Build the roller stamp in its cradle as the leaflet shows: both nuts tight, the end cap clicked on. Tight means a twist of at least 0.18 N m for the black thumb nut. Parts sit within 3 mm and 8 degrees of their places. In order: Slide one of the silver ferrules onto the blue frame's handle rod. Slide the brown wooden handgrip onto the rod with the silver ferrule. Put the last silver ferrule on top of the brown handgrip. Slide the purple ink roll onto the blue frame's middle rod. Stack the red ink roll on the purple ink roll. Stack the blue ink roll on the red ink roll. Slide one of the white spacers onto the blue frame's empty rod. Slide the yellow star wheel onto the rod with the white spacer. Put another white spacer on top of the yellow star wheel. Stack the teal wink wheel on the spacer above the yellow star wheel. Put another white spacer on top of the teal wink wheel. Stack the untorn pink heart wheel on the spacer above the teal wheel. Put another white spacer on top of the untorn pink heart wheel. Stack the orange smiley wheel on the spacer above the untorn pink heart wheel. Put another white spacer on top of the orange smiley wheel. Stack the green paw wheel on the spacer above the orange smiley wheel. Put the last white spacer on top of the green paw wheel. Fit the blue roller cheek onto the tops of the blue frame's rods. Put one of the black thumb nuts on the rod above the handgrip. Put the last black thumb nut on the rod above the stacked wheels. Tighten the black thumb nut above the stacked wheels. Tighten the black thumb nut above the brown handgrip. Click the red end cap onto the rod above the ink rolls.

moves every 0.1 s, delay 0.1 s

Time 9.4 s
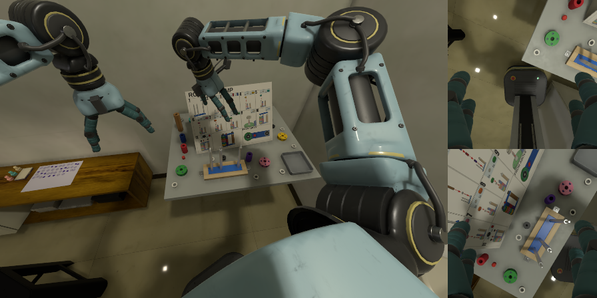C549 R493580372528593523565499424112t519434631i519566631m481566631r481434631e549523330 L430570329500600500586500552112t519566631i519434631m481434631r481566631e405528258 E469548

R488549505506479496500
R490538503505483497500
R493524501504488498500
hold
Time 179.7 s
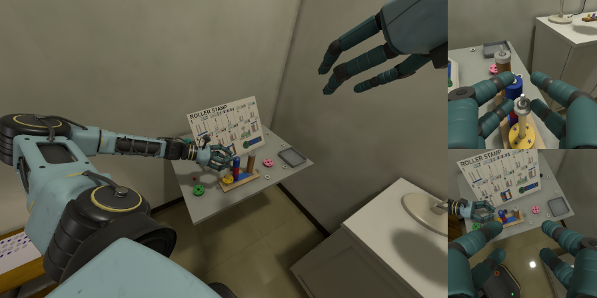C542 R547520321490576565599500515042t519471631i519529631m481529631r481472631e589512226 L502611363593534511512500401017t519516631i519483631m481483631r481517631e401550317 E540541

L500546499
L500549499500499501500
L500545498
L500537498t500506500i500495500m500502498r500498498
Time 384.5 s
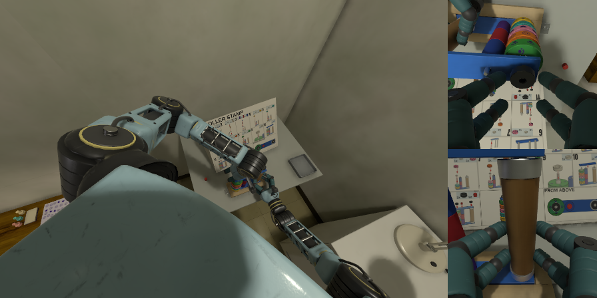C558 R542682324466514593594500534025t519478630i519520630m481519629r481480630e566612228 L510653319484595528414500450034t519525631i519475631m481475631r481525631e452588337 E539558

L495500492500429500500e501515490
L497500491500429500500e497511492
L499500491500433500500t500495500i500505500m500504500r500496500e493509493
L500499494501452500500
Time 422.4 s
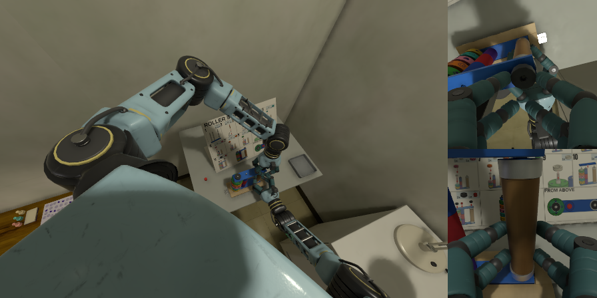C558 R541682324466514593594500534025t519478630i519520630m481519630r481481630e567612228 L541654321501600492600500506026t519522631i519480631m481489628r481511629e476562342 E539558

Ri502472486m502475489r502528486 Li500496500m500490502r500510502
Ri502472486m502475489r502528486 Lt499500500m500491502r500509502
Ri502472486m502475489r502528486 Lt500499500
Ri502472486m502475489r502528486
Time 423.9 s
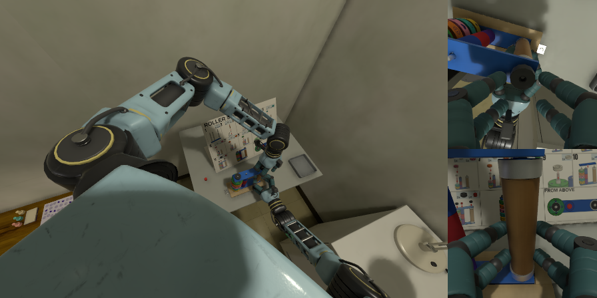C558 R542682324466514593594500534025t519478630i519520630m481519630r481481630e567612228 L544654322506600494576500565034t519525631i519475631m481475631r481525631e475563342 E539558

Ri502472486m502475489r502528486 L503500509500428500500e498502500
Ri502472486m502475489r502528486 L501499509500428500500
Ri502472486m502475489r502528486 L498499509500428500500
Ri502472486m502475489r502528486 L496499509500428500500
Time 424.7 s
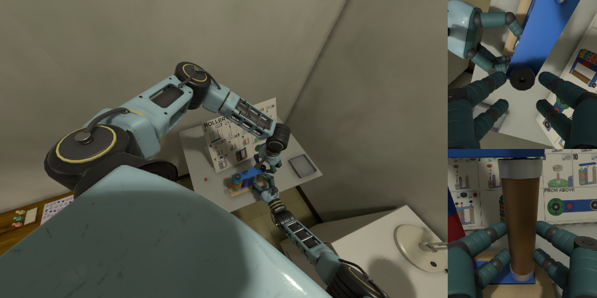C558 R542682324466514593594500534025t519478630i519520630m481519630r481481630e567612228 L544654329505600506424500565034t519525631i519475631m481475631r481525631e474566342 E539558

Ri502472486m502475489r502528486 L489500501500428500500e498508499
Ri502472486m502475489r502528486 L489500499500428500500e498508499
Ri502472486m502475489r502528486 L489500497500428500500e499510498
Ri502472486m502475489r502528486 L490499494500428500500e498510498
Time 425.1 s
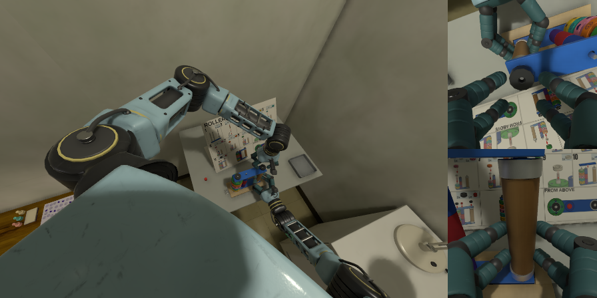C558 R541682324466514593594500534025t519478630i519520630m481519630r481481630e567612228 L540654330499600508401500485034t519525631i519475631m481475631r481525631e473568342 E539558

Ri502472486m502475489r502528486 L491499492500428500500e497510498
Ri502472486m502475489r502528486 L493500491500428500500e497510498
Ri502472486m502475489r502528486 L495499490500428500500e498510498
Ri502472486m502475489r502528486 L497500490500432501500t500495500i500505500m500504500r500495500e497509498
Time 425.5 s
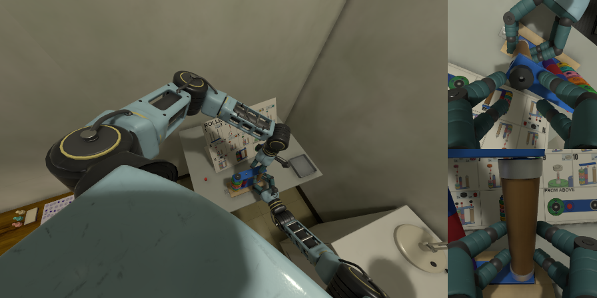C558 R542682324466514593594500534025t519478630i519520630m481519630r481481630e567612228 L537654328493600504447500415034t519525631i519475631m481475631r481525631e472571342 E539558

Ri502472486m502475489r502528486 L498499492501452501500
Ri502472486m502475489r502528486 L499500495500475500500t500494500i500505500m500504500
Ri502472486m502475489r502528486 L499500498500492500500t500496500i500504500m500504500r500496500
Ri502472486m502475489r502528486 Lt500493498i500511497m500510497r500490497
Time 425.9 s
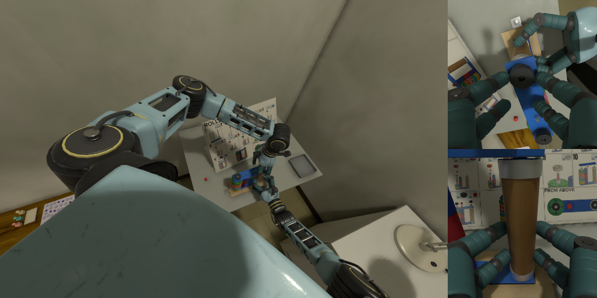C558 R542682324466514593594500534025t519478630i519520630m481519630r481481630e567612228 L536654325491600499507500400026t519521631i519479631m481479631r481521631e471573341 E539558

Ri502472486m502475489r502528486 Lt500485494i500524490m500522491r500478491
Ri502472486m502475489r502528486 L500499500500504500500t500481491i500530485m500527487r500473486
Ri502472486m502475489r502528486 L500499502500524500500t500485493i500524489m500516493r500484492
Ri502472486m502475489r502528486 L501499506500547500500t500487495i500521492m500505498r500494498
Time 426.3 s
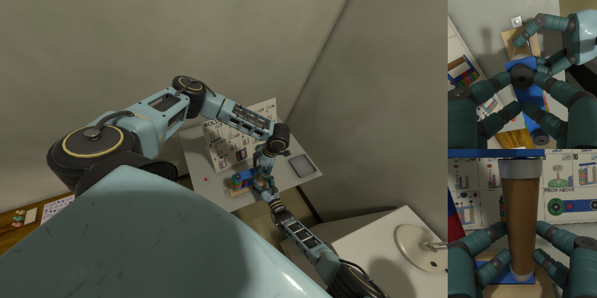C558 R541682324466514593594500534025t519478630i519520630m481519630r481481630e567612228 L536654325491600499508499400020t519518630i519481631m481494626r481506626e471574341 E539558

Ri502472486m502475489r502528486 L503499508500564499500t500490497i500517494m500502500r500498500e504490502
Ri502472486m502475489r502528486 L504499509500570499500t500491498i500515495m500500501r500500501e505489502
Ri502472486m502475489r502528486 L506499507500572499500t500492498i500513496m500499501r500501501e505489502
Ri502472486m502475489r502528486 L508499506500572500500t500492498i500511497m500497501r500502501e505491501
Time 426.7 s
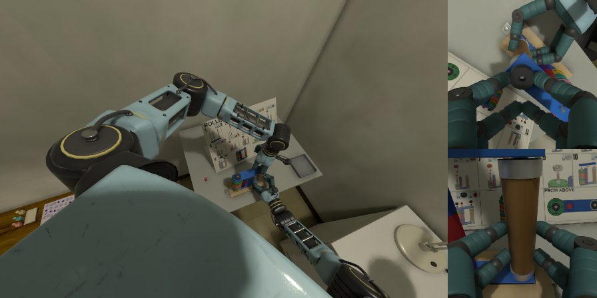C558 R542682324466514593594500534025t519478630i519520630m481519630r481481630e567612228 L537654328493600504447500415021t519518631i519481631m481493627r481507627e472571342 E539558

Ri502472486m502475489r502528486 L509499504500572500500t500494499i500509498m500496502r500504502e504491501
Ri502472486m502475488r502528486 L510499502500572500500t500495499i500507498m500494502r500506502e503491501
Ri502472486m502475488r502528486 L510499500500572500500t500496499i500506498m500494502r500506502e503491501
Ri502472486m502475489r502528486 L510500497500572500500t500497499i500505499m500495502r500505502e505494500
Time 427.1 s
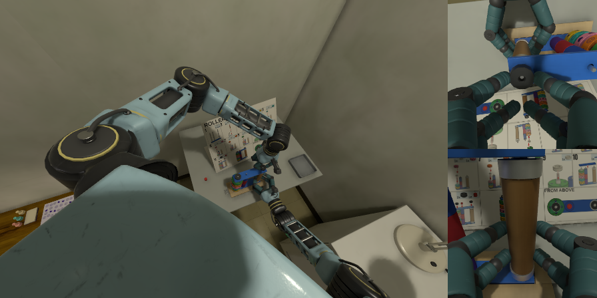C558 R542682324466514593594500534025t519478630i519520630m481519630r481481630e567612228 L540654330499600508401500485022t519519631i519480631m481489629r481510629e473568342 E539558

Rt499517494i502472486m502475489r502528486 L509500495500572500500i500504499m500496501r500504501e504495500
Ri502472486m502475489r502528486 L508499493500572500500t500498499m500497501r500503501e503495500
Ri502472486m502475489r502528486 L506499491500572499500i500504499m500497501r500503501e501494501
Ri502472486m502475489r502528486 L505500490500572499500m500499500r500501500e503495500
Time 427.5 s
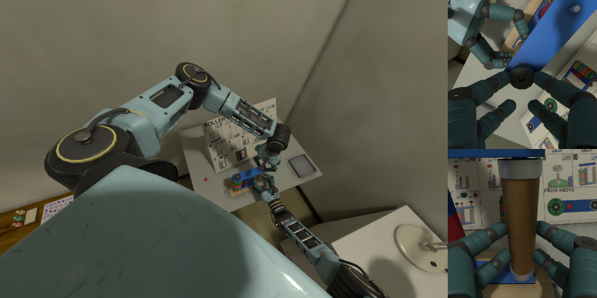C558 R541682324466514593594500534025t518478630i519520630m481519630r481481630e567612228 L544654329505600506424500565023t519519631i519480632m481484630r481515630e474566342 E539558

Ri502472486m502475488r502528486 L502500489500572500500t500495499i500509498m500503499r500497499e503495500
Ri502472486m502475488r502528486 L500499488500572500500t500493499i500511497m500506498r500494498e502496500
Ri502472486m502475489r502528486 L498499489500572500500t500492498i500512496m500507498r500493498e502497500
Ri502472486m502475489r502528486 L496499489500572500500i500510497r500496499e501498500
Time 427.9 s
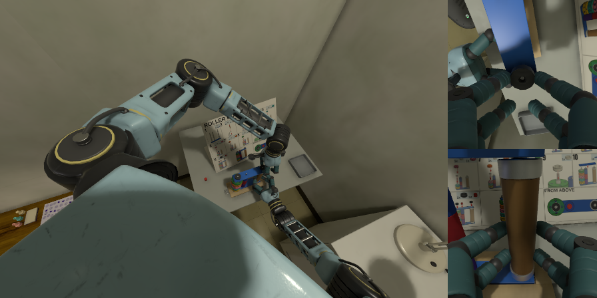C558 R541682324466514593594500534025t518478630i519520630m481519630r481481630e566612228 L545654325508600500500500600022t519519631i519481631m481485630r481514630e475564342 E539558

Ri502472486m502475489r502528486 L494500490500572500500t500494498i500507497m500499500r500501500e501497500
Ri502472486m502475488r502528486 L492500491500572500500t500495499i500506498m500497501r500503501e501497500
Ri502472486m502475488r502528486 L490499493499572500500t500496499i500505498m500495501r500504501e501497500
Ri502472486m502475488r502528486 L490499495499569500500t500497499i500503499m500497501e503499499
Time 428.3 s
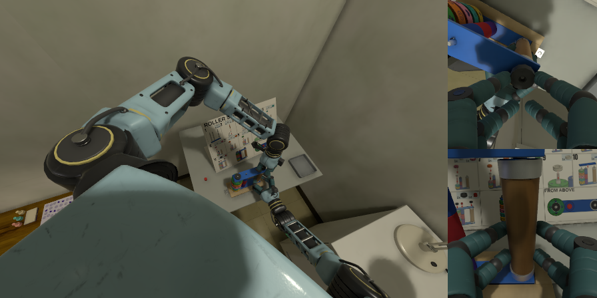C558 R541682324466514593594500534025t518478630i519520630m481519630r481481630e567612228 L544654322506600494576500565022t519519631i519481631m481488629r481512629e476563342 E539558

Rt500517494i502472486m502475489r502528486 L492499497500549500500t500499500i500501500m500501500r500499500
Ri502472486m502475489r502528486 Lt500501500i500499500r500499499
Ri502472486m502475489r502528486 L498500499500508500500t500503500i500497500m500499500r500501500
Ri502472486m502475488r502528486 Lt500505500i500495500m500496500r500504500
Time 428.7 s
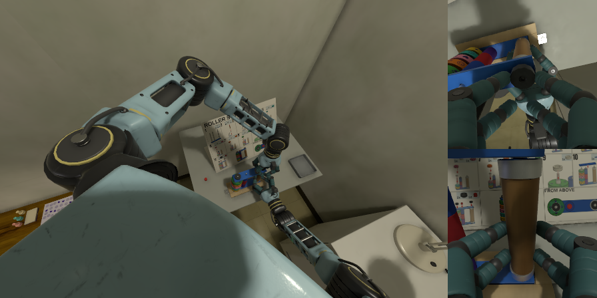C558 R541682324466514593594500534025t518478630i519520630m481519630r481481630e566612228 L541655321501600491600500507024t519520632i519480631m481487629r481513629e476562342 E539558

Ri502472486m502475488r502528486 Lt500506499i500494500m500491501r500510501
Ri502472486m502475489r502528486 Lt500503499i500497500m500491501r500510501
Ri502472486m502475489r501528486 Lm500492501r500508501
Ri501472486m502475488r501528486 Lr500505501
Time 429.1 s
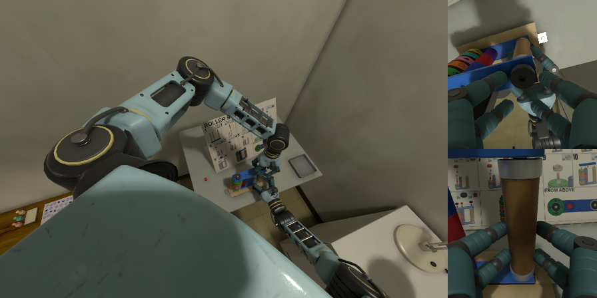C558 R541682324466514593594500534025t518478630i519520630m481519629r481481630e566612228 L541655321500600491600500506035t519526631i519475631m481480630r481520630e476563342 E539558

Ri501472486m501475488r501528486
Ri501472486m501475488r501528486
Ri501472486m501475489r501528486 Lt499499500
Ri501472486m501475489r501528486
Ri501472486m501475488r501528486
Ri501472486m501475488r501528486 L500499499500496500500
Ri501472486m501475488r501528486 L503499500500476500500
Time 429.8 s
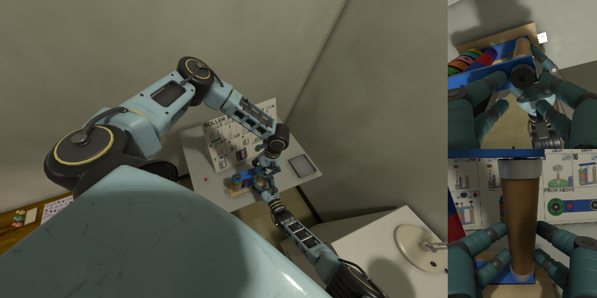C558 R541682324466514593594500534025t518478630i519520630m481519629r481481630e566612228 L541655321500600491600500506034t518525631i519475631m481476631r481524631e476563342 E539558

Ri501472486m501475489r501528486 L506499501501453500500
Ri501472486m501475489r501528486 L508500503501436500500e499502500
Ri501472486m501475488r501528486 L508500505501430500500e500501500
Ri501472486m501475488r501528486 L507500507500429500500e500501500
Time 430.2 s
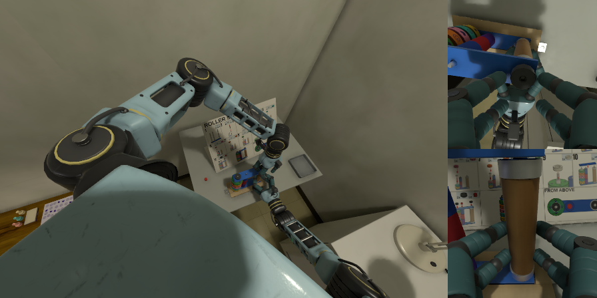C558 R542682324466514593594500534025t518478630i519520630m481519629r481481630e566612228 L543655322505600493582500557034t518525631i519475631m481476631r481525631e475563342 E539558

L505499508500428500500e499502500
L503499509500428499500e498503500
L500499509500428500500e498504500
L498500509500428500500e498504500
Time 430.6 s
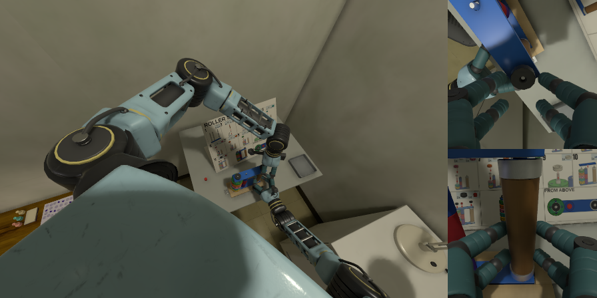C558 R542682324466514593594500534025t518478630i519520630m481519629r481481630e567612228 L545654325509600499511500599034t518525631i519475631m481476631r481525631e475564342 E539558

L496500509500428500500e498504500
L495500508501428500500
L493499507500428500500
L491499505500428500500
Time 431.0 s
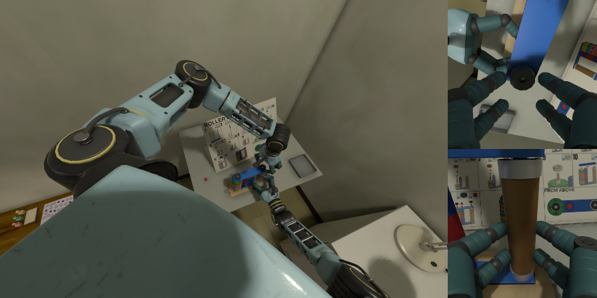C558 R541682324466514593594500534025t518478630i519520630m481519629r481481630e567612228 L544654328506600506432500573034t518525631i519475631m481476631r481525631e474565342 E539558

L490499503500428500500e498507499
L489500501500428500500e498506499
L489500499501428500500e498506499
L489500497501428500500e497507499
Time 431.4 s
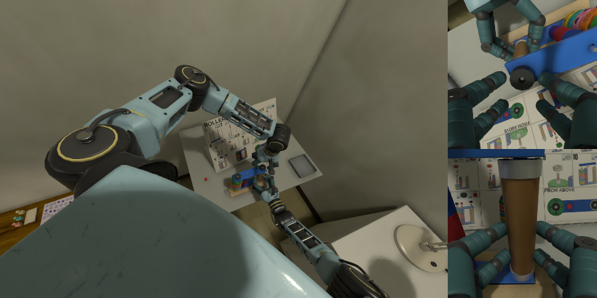C558 R542682324466514593594500534025t518478630i519520630m481519629r481481630e567612228 L540654330500600508400500496034t518525631i519475631m481476631r481525631e473567342 E539558

L490500494500428500500
L492499492500428500500
L493499491500428500500
L495499490500428500500e497509498
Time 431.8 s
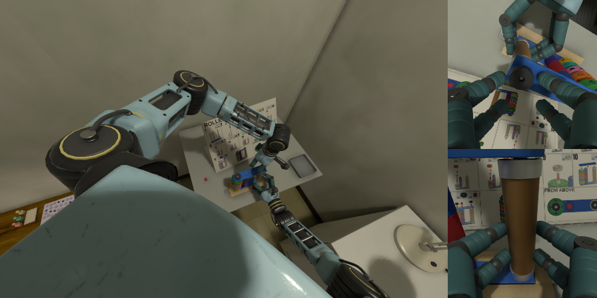C558 R542682324466514593594500534025t518478630i519520630m481519629r481481630e567612228 L537654328493600505438500421034t518525631i519475631m481476631r481525631e472570342 E539558

L496500490500432500500t500496500i500506499m500504500r500496500e497508498
L498500492500452500500
L499500495500475500500t500496500r500496500
Lt500496500i500504500m500504500r500496500
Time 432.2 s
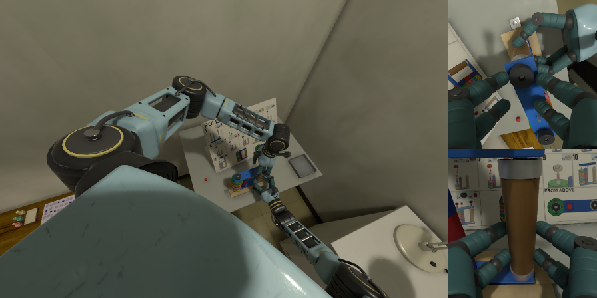C558 R542682324466514593594500534025t518478630i519520630m481519629r481481630e566612228 L536655325491600499505500400027t518521631i519479631m481479631r481522631e471574341 E539558

Lt500493497i500512496m500512496r500488496
Lt500482492i500529486m500528487r500472487
L500499500500504500500t500474487i500540476m500536478r500463477
L500499503500524500500t500478490i500535480m500524485r500475485
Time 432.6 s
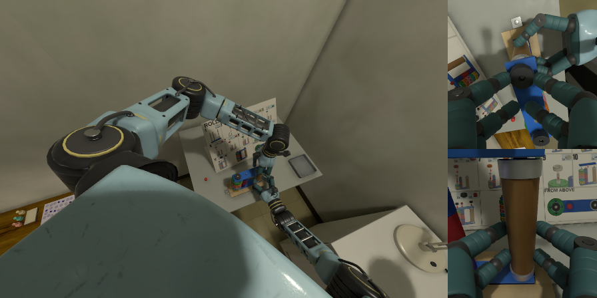C558 R541682324466514593594500534025t518478630i519520630m481519629r481481630e566612228 L536655325491600499508500400021t518518630i519481630m481494625r481506626e470574341 E539558

L501498506501547500500t500479492i500533483m500517491r500483491
L503499508501564500500t501482493i500529486m500514493r500486493e505490502
L504499508500570500500t501483494i500527488m500511495r500489495e506489502
L506499507500572500500t500485495i500524490m500509496r500491496e505489502
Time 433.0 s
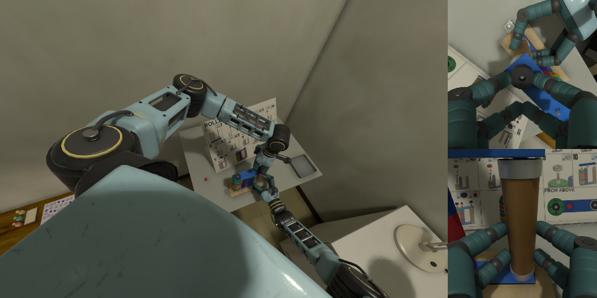C558 R542682324466514593594500534025t518478630i519520630m481519629r481481630e567612228 L537655327492600504456500410020t519518630i519482630m481495626r481505626e471572341 E539558

L508499506500572500500t500487496i500521491m500506497r500494497e505491501
L509499504500572500500t500489497i500519493m500504499r500496499e504491501
L510499502500572500500t500491497i500516494m500501499r500498499e504491501
L510499500500572500500t500492498i500514495m500499500r500501500e504492501
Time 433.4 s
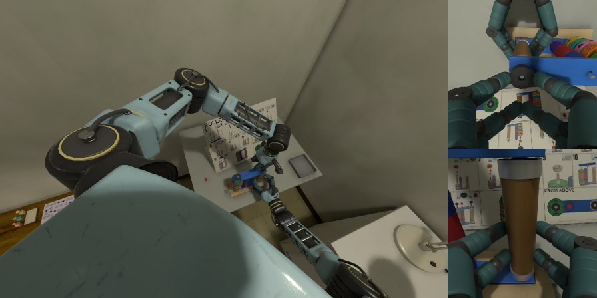C558 R542682324466514593594500534025t518478630i519520630m481519629r481481630e566612228 L540655330498600508403500475021t519518630i519481631m481494627r481506627e473569342 E539558

L510499498500572500500t500494498i500512496m500497501r500502501e503492501
L509499495500572500500t500495499i500510497m500497502r500503502e502492501
L508499493500572500500m500497502r500503501e504495500
L506500491500572500500t500495499m500497501r500503501e503495500
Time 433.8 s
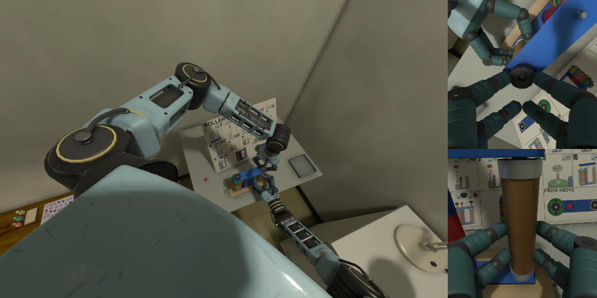C558 R541682324466514593594500534025t518478630i519520630m481519629r481481630e566612228 L543654329505600507418500557022t519519631i519480631m481491628r481509628e474566342 E539558

L504500490500572500500t500496499i501509498r500503501e503495500
L502499489500572500500i501508498m500497501r500503501e503495500
L500500488500572500500i501508498e502496500
L497500488500572500500i501508497e502497500
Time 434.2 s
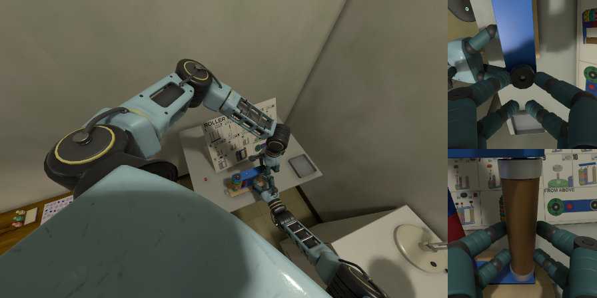C558 R541682324466514593594500534025t518478630i519520630m481519629r481481630e566612228 L545654326509600501490500599022t519519631i519481631m481488629r481512629e475564342 E539558

L495500489500572500500i501508497e501498500
L493500490500572500500t500494498i501509497m500501499r500499499e501498500
L492499491500572500500i501509497m500502499r500498499e501497500
L490499493500572500500t500493498i501510497m500503499r500497499e504499499
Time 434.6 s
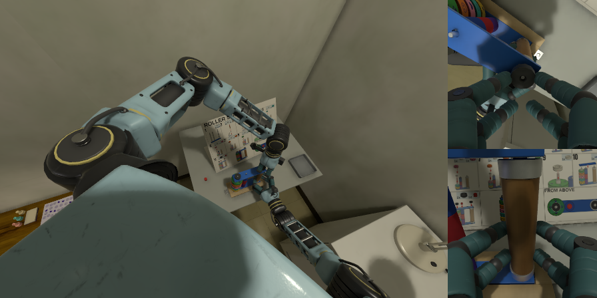C558 R541682324466514593594500534025t518478630i519520630m481519629r481481630e567612228 L544654322507600494569500573022t519520631i519481631m481488629r481512629e475563342 E539558

L490499495500568500500t500494498i501508497e504499499
L492499497500549500500t500498499i500503499m500500501r500500501
Lt500501500i500499500m500497501r500503501
Lt500503500i500497500m500495501r500505501
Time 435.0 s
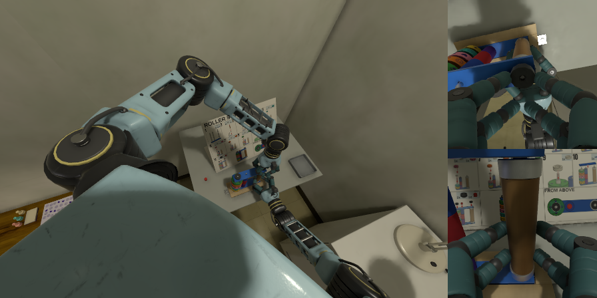C558 R541682324466514593594500534025t518478630i519520630m481519629r481481630e566612228 L541654321501600491600500509023t519520631i519481631m481489629r481510629e476562342 E539558

Lt500505500i500495500m500493500r500507500
hold
Lt500502500m500494500r500506500
L500500499m500494501r500507501
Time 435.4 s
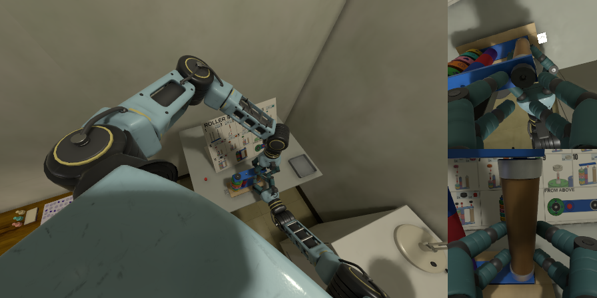C558 R542682324466514593594500534025t518478630i519520630m481519629r481481630e567612228 L541654321501600491600500506032t519525631i519476631m481483629r481517629e476562342 E539558

Li500499500m500494502r500506502
Lr500505501
Lm500496501r500503501
hold
Lr500502501
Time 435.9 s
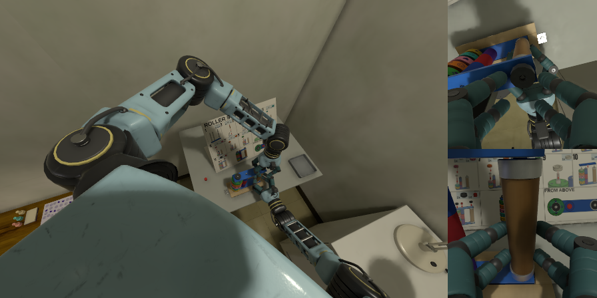C558 R541682324466514593594500534025t518478630i519520630m481519629r481481630e567612228 L541654321501600491600500506033t519525631i519475631m481476631r481524630e476562342 E539558

hold
L500499499500496500500
L503500500500477500500
L506500502500454500500
L508500504500437500500e499502500
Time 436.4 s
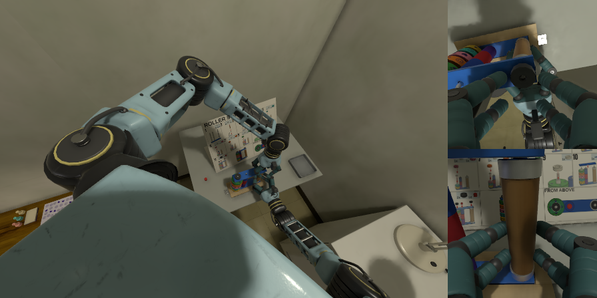C558 R541682324466514593594500534025t518478630i519520630m481519629r481481630e567612228 L542654321502600492598500520033t519525631i519475631m481475631r481525631e476562342 E539558

L508500505500430500500e500500500
L506500507500429500500
L505500508500428500500
L503499509500428500500
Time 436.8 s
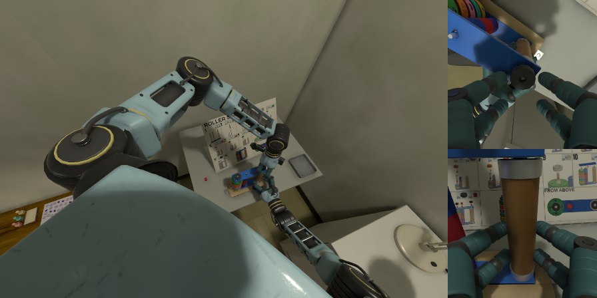C558 R541682324466514593594500534025t518478630i519520630m481519629r481481630e567612228 L544654323507600496552500585033t519525631i519475631m481475631r481525631e475563342 E539558

L501499509500428500500e501504499
L499499509500429500500e501503499
L497499509500429500500e501504499
L494500508500428500500e498504500
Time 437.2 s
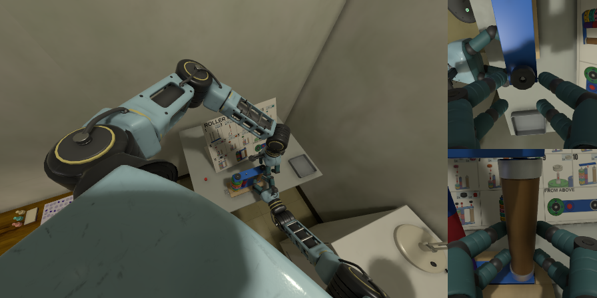C558 R542682324466514593594500534025t518478630i519520630m481519629r481481630e567612228 L545655327508600502470500595033t519525631i519475631m481475631r481525631e475564342 E539558

L492500507500428500500e497505500
L491500505501428500500e499506499
L490499503501429500500e498507499
L489499501501429500500e498508499
